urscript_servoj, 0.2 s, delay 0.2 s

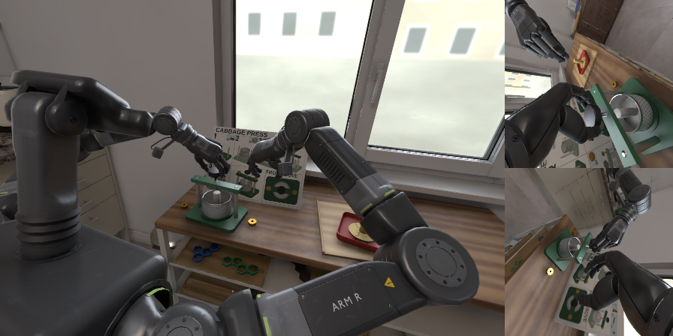R joints 123 55 -73 104 109 -70 -45, 542 -168 242, 51 0 -86, 1 100 0, 43, tips 15 18 124, 24 75 125, 7 76 125, -10 40 66, -21 40 59. L joints 123 35 -84 97 99 -58 -34, 581 30 192, 49 0 -87, 1 100 1, 43, tips 16 -16 124, 24 -75 125, 7 -74 125, -10 -43 56, -22 -42 51. Torso joints 115. Base. Camera -25 -341 539, 84 33 -43, 38 -93 3
servoj([2.1417, 0.9575, -1.2761, 1.8161, 1.8965, -1.2196, -0.7819]) # right
rq_move(142) # right
set_thumb([0.015, 0.018, 0.124]) # right
set_index([0.024, 0.075, 0.125]) # right
set_middle([0.007, 0.076, 0.125]) # right
set_ring([-0.010, 0.040, 0.066]) # right
set_little([-0.021, 0.040, 0.059]) # right
servoj([2.1423, 0.6040, -1.4664, 1.6979, 1.7328, -1.0157, -0.5934]) # left
rq_move(140) # left
set_thumb([0.016, -0.016, 0.124]) # left
set_index([0.024, -0.075, 0.125]) # left
set_middle([0.007, -0.074, 0.125]) # left
set_ring([-0.010, -0.043, 0.056]) # left
set_little([-0.022, -0.042, 0.051]) # left
set_torso([0.115])
set_base([0.000, 0.000, 0.0000])

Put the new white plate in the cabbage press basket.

rq_move(141) # right
set_thumb([0.016, 0.017, 0.124]) # right
set_ring([-0.010, 0.041, 0.065]) # right
servoj([2.1394, 0.6023, -1.4655, 1.6909, 1.7338, -1.0163, -0.6008]) # left
rq_move(180) # left
set_thumb([0.019, -0.054, 0.113]) # left
set_index([0.022, -0.055, 0.120]) # left
set_middle([0.006, -0.056, 0.118]) # left
set_little([-0.021, -0.041, 0.052]) # left
set_base([0.000, 0.000, 0.0002])
